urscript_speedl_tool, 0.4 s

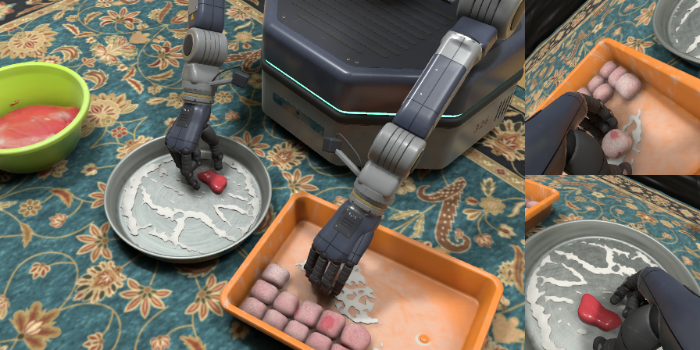R -105 872 787, 27 94 -21, -61 0 -80, 31, tips 15 15 125, 15 78 125, 6 44 74, -10 40 67, -21 39 59. L 116 870 576, 0 100 0, 69 0 72, 50, tips 15 -14 124, 21 -79 125, 4 -79 125, -12 -80 122, -28 -82 109. Camera 897, 0 74 67, 100 0 0

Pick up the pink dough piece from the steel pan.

speedl(in_tool([0.000, 0.000, 0.000, 0.00, 0.00, 0.00]), a=5) # right
rq_move(236) # right
set_thumb([-0.001, 0.038, 0.000]) # right
set_index([0.000, -0.036, 0.000]) # right
set_middle([0.000, 0.000, 0.000]) # right
set_ring([0.000, 0.000, 0.000]) # right
set_little([0.000, 0.000, 0.000]) # right
speedl(in_tool([0.009, -0.004, -0.166, 0.00, 0.00, 0.00]), a=5) # left
rq_move(42) # left
set_thumb([0.000, 0.035, 0.000]) # left
set_index([0.000, -0.036, 0.000]) # left
set_middle([0.000, -0.036, 0.000]) # left
set_ring([0.000, -0.038, 0.000]) # left
set_little([0.000, -0.031, -0.005]) # left
